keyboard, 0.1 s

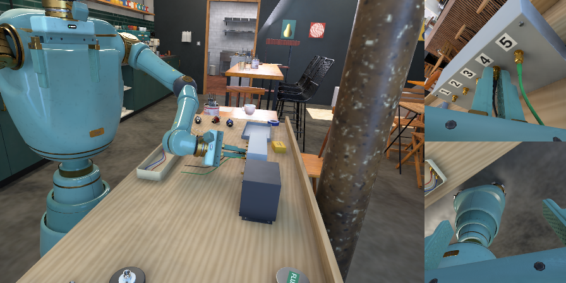R -304 94 598, 0 100 0, -50 0 -87, 110. L 112 334 800, 97 19 16, -9 87 -49, 8. Base. Camera 1255, 2 35 94, 100 -5 0

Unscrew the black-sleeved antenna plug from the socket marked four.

L> k3 x3
